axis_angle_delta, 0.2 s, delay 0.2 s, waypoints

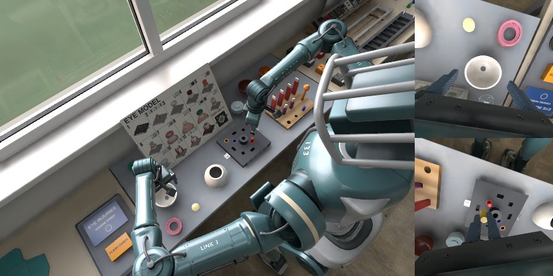R 382 -34 111, -1 1 -100, -51 86 1, 15. L 412 410 90, 0 0 -100, -2 100 0, 110. Base. Camera 15 417 970, 45 -27 -85, -63 -77 -9

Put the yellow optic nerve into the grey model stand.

right position: 1.2 4.2 -1.6; rotation: 0.78 -0.58 0.23 0.3; gripper: 0.7
left position: -0.1 -0.1 0.1; rotation: -1.00 -0.01 -0.01 0.1
base: 0.0 0.0 0.1
